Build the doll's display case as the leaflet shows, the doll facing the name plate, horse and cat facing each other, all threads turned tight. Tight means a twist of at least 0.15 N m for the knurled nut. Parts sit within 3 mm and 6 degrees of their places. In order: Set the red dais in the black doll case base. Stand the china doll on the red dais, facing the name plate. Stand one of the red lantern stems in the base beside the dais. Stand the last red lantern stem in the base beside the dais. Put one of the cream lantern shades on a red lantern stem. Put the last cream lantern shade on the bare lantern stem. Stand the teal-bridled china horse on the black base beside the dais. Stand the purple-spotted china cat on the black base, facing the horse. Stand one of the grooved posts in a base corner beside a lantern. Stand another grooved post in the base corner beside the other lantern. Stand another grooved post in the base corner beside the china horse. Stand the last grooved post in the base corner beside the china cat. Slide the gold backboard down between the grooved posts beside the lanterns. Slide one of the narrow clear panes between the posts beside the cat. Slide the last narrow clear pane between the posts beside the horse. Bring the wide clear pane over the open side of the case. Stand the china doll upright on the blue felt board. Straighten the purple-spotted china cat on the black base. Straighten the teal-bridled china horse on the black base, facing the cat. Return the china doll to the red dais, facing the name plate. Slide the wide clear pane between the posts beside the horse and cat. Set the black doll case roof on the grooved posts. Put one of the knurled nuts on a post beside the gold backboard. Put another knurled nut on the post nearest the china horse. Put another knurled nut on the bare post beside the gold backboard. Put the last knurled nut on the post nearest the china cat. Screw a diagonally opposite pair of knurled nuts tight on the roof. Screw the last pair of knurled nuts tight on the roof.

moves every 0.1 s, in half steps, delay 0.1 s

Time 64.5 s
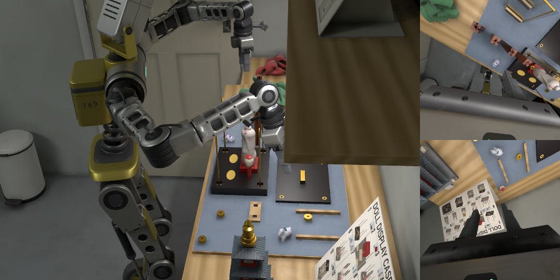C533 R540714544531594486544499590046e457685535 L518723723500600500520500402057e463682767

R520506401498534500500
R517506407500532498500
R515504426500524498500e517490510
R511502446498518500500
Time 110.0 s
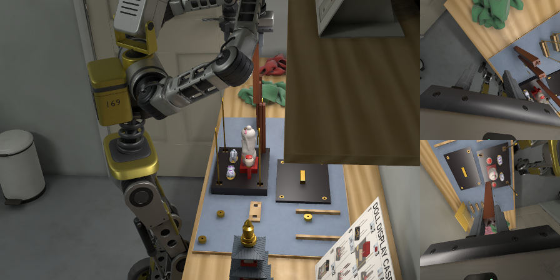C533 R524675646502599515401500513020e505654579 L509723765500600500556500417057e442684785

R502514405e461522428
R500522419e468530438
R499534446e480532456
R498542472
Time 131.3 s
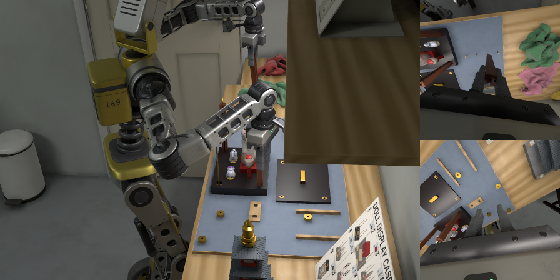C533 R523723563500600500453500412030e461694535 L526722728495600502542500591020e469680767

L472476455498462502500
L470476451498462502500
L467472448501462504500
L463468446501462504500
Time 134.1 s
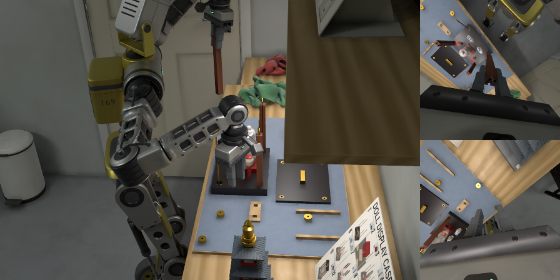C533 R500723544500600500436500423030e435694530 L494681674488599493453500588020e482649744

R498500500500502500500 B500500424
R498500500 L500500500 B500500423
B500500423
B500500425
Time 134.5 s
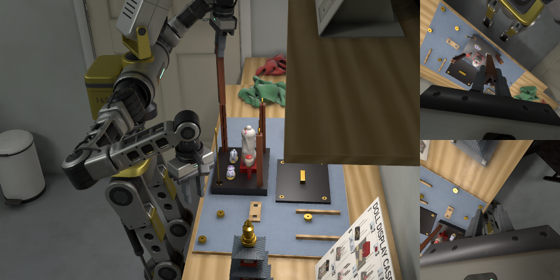C533 R467723527500600500418500443030e396694531 L495681654486599497477500597020e504649722

B500500429
B500500434
B500500440
R502500500 B500500447
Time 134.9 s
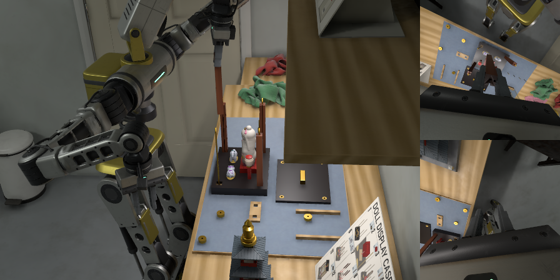C533 R438723520500600500407500462030e371694539 L492681638486599500499500600020e516649703

B500500456
B500500466
B500500476
R502500502 B500500487
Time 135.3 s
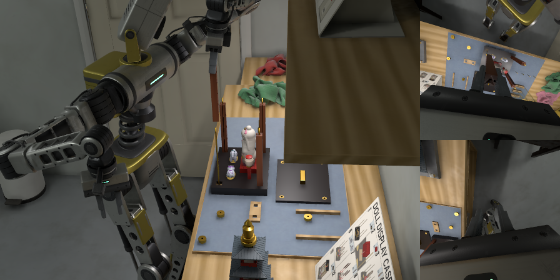C533 R421723519500600500403500474030e358694545 L489681629486599502511500599020e520649692

R504500501500498500500 L502500502
hold
R500500500
hold
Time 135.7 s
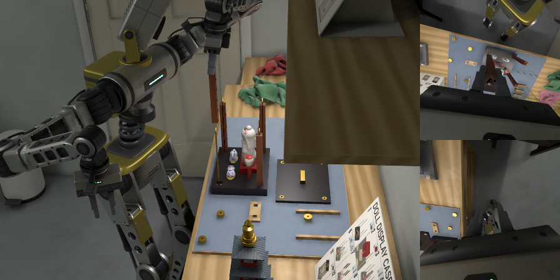C533 R419723519500600500403500475030e357694545 L489681629486599502513500599020e520649692

hold
hold
L500514498
L498524498
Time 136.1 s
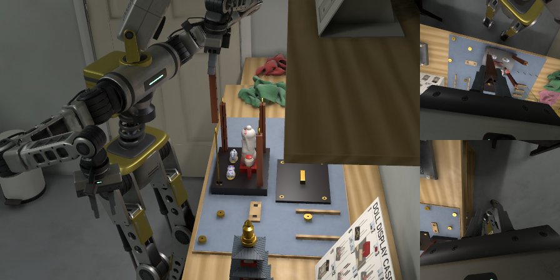C533 R419723519500600500403500475030e357694545 L489681628486599502513500599020e521649692

L498518498
L500506500
hold
L500500500
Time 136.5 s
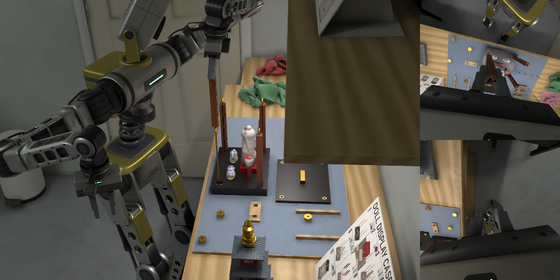C533 R419723519500600500403500475030e357694545 L489684628486599502513500599020e521650692

hold
L500506500
L500514500
L500516500
L500512500
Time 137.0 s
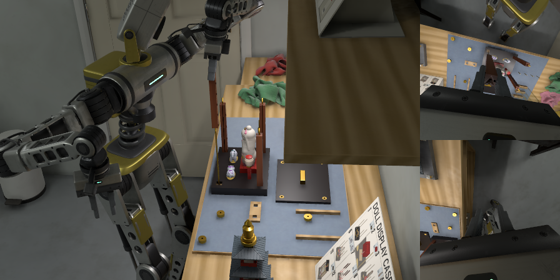C533 R419723519500600500403500475030e357694545 L489686628486599502513500599020e522651692

L500508500
hold
hold
hold
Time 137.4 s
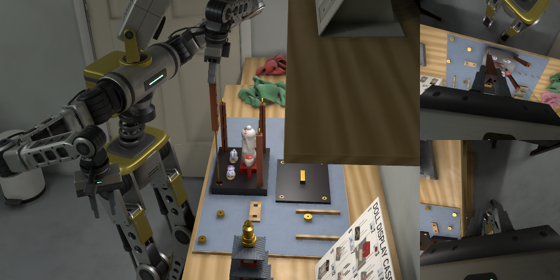C533 R419723519500600500403500475030e357694545 L489688628486599502513500599020e522652692

L500524500
L500554500
L502572500
L502580500
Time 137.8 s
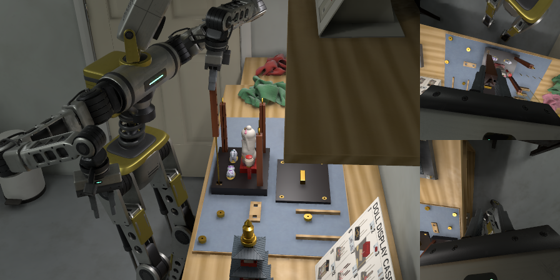C533 R419723519500600500403500475030e357694545 L489698628486599502513500599020e525656693

L500586500e516530500
L498586500e514528498
L500586500
L500586500
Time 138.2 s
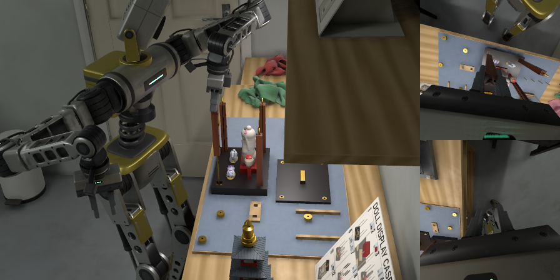C533 R419723519500600500403500475030e357694545 L489715628486599502513500599020e528661692

L500584500
L500582500
L500574500
L500560502
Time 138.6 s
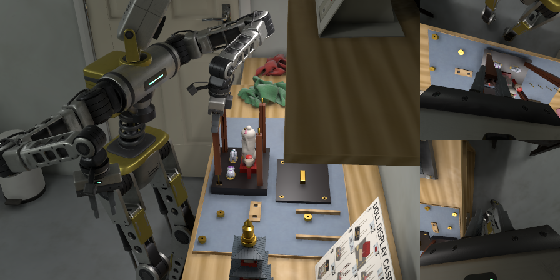C533 R419723519500600500403500475030e357694545 L489733628486599502513500599020e531670691

L500542500
L500530500e501508496
L500524500
L500520500
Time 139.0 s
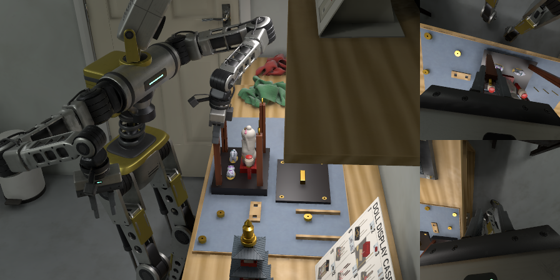C533 R419723519500600500403500475030e357694545 L489743628486599502513500599020e532675689

L500512500
L500504500
hold
hold
L500502500500502500510
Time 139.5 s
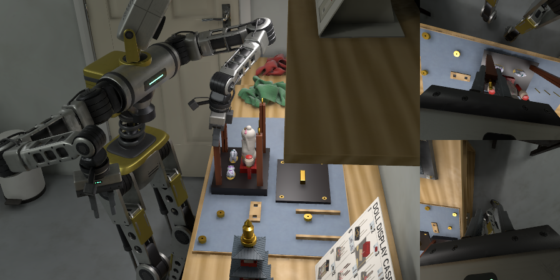C533 R419723519500600500403500475030e357694545 L489744628486599502513500599020e532676689

hold
hold
hold
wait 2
L500468500
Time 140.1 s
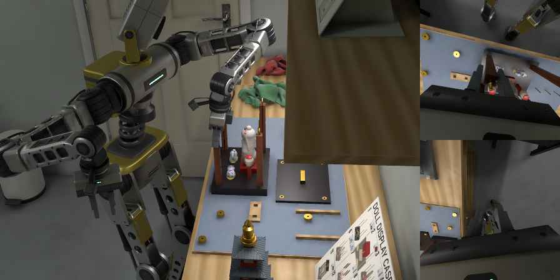C533 R419723519500600500403500475030e357694545 L489745628486599502514500599030e532676688

L502434500
L502416502
L507416505500502500500
L522430513500508500500
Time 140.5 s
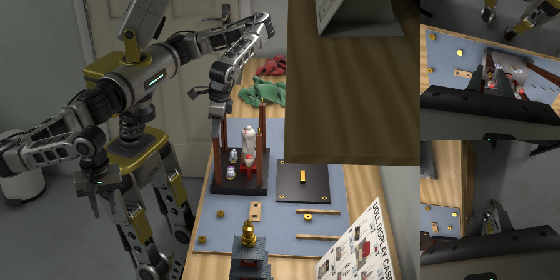C533 R419723519500600500403500475030e357694545 L489733628486599502513500599030e531671691

L539448525500516500500
L562468541500522500500e501500556
L577482553502528500500e503510568
L586494558502530500500e503522568
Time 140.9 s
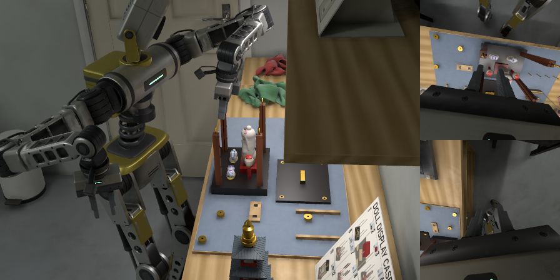C533 R419723519500600500403500475030e357694545 L498721634487599503524501597030e531668700

L590504555500532500500e500526564
L590510557500532498500e496524563
L590514557500532498497
L588518557500534498500
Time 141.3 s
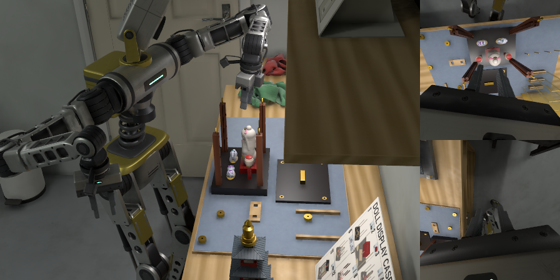C533 R419723519500600500403500475030e357694545 L517721646488599506546501589030e530673715

L588520555499536496500
L588520555499536496500
L588520555499536496500
L588522555500536498500e491512527
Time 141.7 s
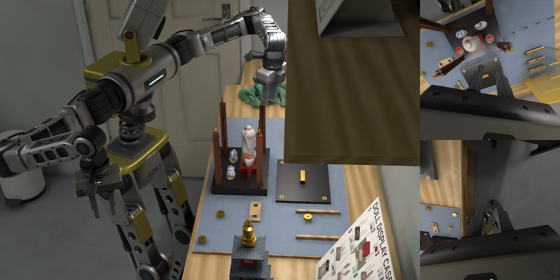C533 R419723519500600500403500475030e357694545 L537725659491599508568500573027e529679725

L588520557500538498500e493508521
L586518560500538500500e494510517
L584520562502536500497e496510513
L584518562504536499497
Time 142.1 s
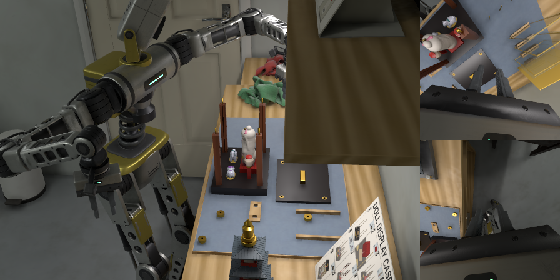C533 R419723519500600500403500475030e357694545 L556729672493599510586501552027e527682731

L582514562506536501500
L583514564506536501500
L583514564508534501500
L585512566508534499500
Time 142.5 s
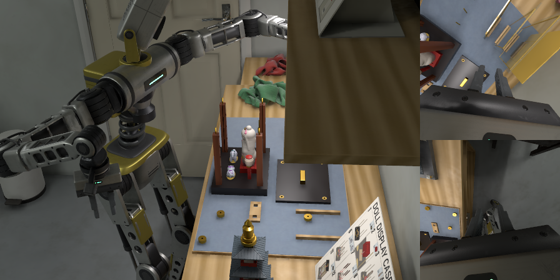C533 R419723519500600500403500475030e357694545 L575733686495599514596501527024e527684730

L583514564508536499500
L580516562510534499500e515500462
L576516559510532499500e515498456
L562518545508528497500
